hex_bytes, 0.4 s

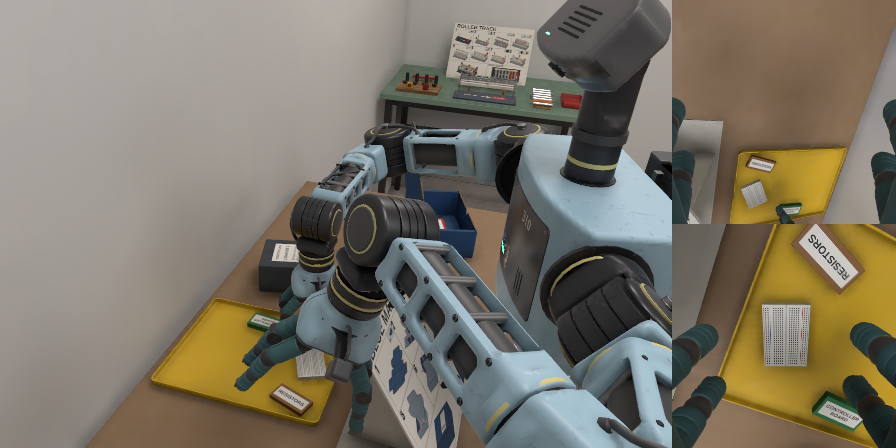R -12 660 798, 0 100 0, -99 0 -14, 75, tips 19 -46 130, 19 46 131, -19 46 131, -19 -46 131. L -16 465 455, -35 94 3, -93 -35 8, 112, tips 18 66 131, 19 -65 131, -19 -66 131, -19 66 131. Base. Camera 795, 2 49 87, 100 -4 0

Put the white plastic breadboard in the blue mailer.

6C3833A2F80380081C59380080F8008007E38008007E280080081E800800800800800800800000800800800800800800800800800800800800800800800
